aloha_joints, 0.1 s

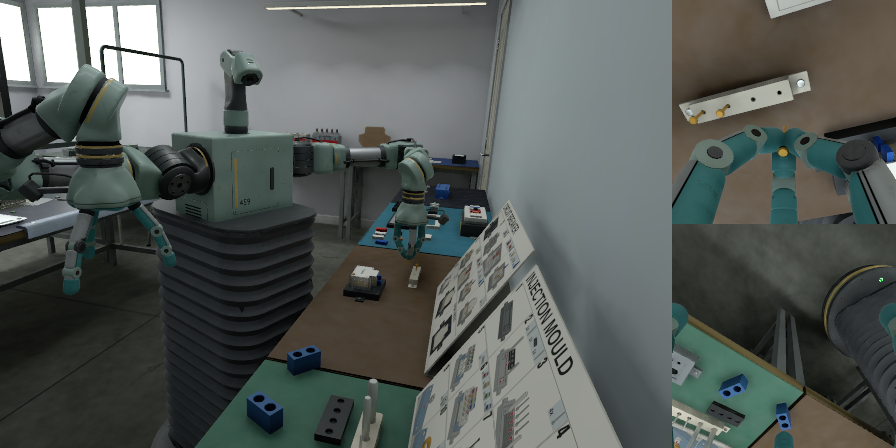R joints 154 86 -126 114 -136 150 30, 313 -477 241, 0 0 -100, -49 87 0, 142, tips 0 -82 147, 71 41 147, -71 41 147. L joints 93 60 -94 122 -123 107 -24, 408 285 88, 0 0 -100, 61 -79 0, 0, tips 0 8 146, 7 -4 146, -6 -3 146. Torso joints 318. Base. Camera 958 -755 485, -59 76 -26, 78 62 4
[1.631, 1.043, -1.636, 2.133, -2.150, 1.871, -0.424, 0.00, 0.000, 0.008, 0.146, 0.007, -0.004, 0.146, -0.006, -0.003, 0.146, 2.694, 1.497, -2.205, 1.997, -2.367, 2.610, 0.520, 1.00, 0.000, -0.082, 0.147, 0.071, 0.041, 0.147, -0.071, 0.041, 0.147, 0.318, 0.000, 0.000, 0.000]

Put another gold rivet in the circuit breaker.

[1.649, 0.876, -1.591, 2.219, -2.125, 1.912, -0.321, 0.00, 0.000, 0.003, 0.144, 0.002, 0.000, 0.143, -0.001, 0.000, 0.144, 2.694, 1.497, -2.205, 1.997, -2.367, 2.610, 0.520, 1.00, 0.000, -0.082, 0.147, 0.071, 0.041, 0.147, -0.071, 0.041, 0.147, 0.318, 0.000, 0.000, 0.000]
